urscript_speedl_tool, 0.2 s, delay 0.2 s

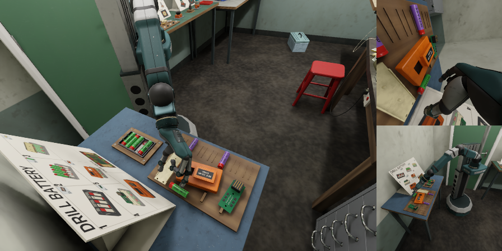R -85 453 234, -38 76 -53, 77 -6 -63, 48, tips 15 3 124, 16 90 125, 6 43 74. Base. Camera 522, -6 72 69, 100 8 0

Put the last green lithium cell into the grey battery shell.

speedl(in_tool([-0.004, 0.018, 0.002, -0.01, -0.06, -0.08]), a=5)
rq_move(127)
set_thumb([0.000, 0.000, 0.000])
set_index([0.000, 0.000, 0.000])
set_middle([0.000, 0.000, 0.000])
set_base([0.000, 0.000, 0.00])
